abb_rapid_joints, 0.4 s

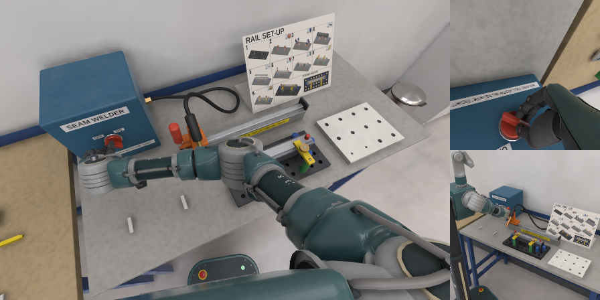R joints 52 -11 -90 76 5 -63 -54, 517 302 140, 97 0 -24, -18 68 -71, 4, tips 15 37 124, 25 55 126, 7 56 125, -10 40 64, -21 39 58. Torso joints 846. Base. Head -9 59. Camera 121 -9 701, 50 -8 -86, -15 -99 0
MoveAbsJ [52.2,-11.5,-90.3,76.0,4.9,-63.3,-53.7], vmax, fine, tool0;
g_MoveTo 3.9;
Set_thumb [15.4,36.6,123.9];
Set_index [25.3,55.4,125.5];
Set_middle [6.8,55.6,125.0];
Set_ring [-9.8,40.2,64.1];
Set_little [-21.0,39.4,57.8];
Set_torso [845.9];
Set_base [0.0,0.0,0.0];
Set_head [-8.6,59.3];

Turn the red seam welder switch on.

MoveAbsJ [49.5,-7.0,-87.2,80.3,2.2,-56.0,-48.2], vmax, fine, tool0;
g_MoveTo 0.0;
Set_thumb [21.2,76.0,101.2];
Set_index [19.2,34.0,114.7];
Set_middle [4.8,37.1,113.5];
Set_ring [-9.7,40.1,59.4];
Set_little [-20.8,39.4,54.2];
Set_base [0.1,0.0,0.0];
